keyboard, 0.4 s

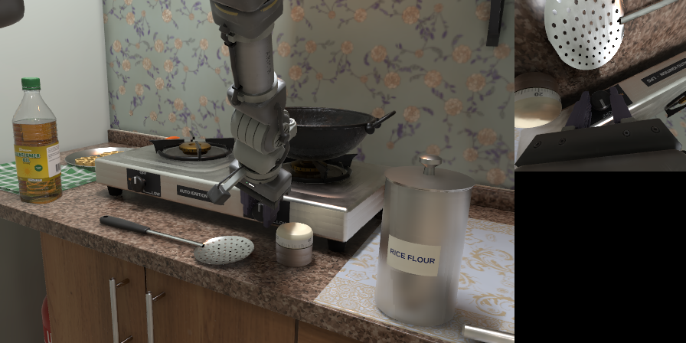R 10 299 815, 1 82 57, -81 -33 49, 36. Camera 1201, 0 26 96, 100 -2 0

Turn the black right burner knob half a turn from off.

> a1 f1 k10 l17 x35
